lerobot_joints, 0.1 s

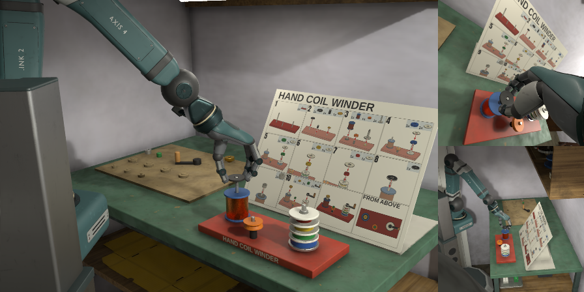R joints 66 -3 141 3 0, 235 -360 123, 1 -1 -100, 40 -92 1, 33, tips 16 22 124, 24 70 125, 7 69 125. Torso joints 608. Base. Camera -767 -462 495, 95 13 -29, 13 -99 -4
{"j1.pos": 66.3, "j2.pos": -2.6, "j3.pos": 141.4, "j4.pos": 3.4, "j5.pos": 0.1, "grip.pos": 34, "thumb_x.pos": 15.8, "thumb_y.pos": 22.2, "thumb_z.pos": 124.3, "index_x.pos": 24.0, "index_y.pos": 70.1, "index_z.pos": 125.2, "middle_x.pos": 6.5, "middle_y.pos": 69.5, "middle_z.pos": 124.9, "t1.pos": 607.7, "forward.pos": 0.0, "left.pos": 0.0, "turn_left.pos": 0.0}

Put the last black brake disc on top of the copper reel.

{"j1.pos": 66.3, "j2.pos": -2.4, "j3.pos": 141.4, "j4.pos": 3.3, "j5.pos": 0.1, "grip.pos": 19, "thumb_x.pos": 16.6, "thumb_y.pos": 35.9, "thumb_z.pos": 121.4, "index_x.pos": 22.8, "index_y.pos": 63.1, "index_z.pos": 123.6, "middle_x.pos": 6.5, "middle_y.pos": 63.0, "middle_z.pos": 123.1, "t1.pos": 607.7, "forward.pos": 0.0, "left.pos": 0.0, "turn_left.pos": 0.0}
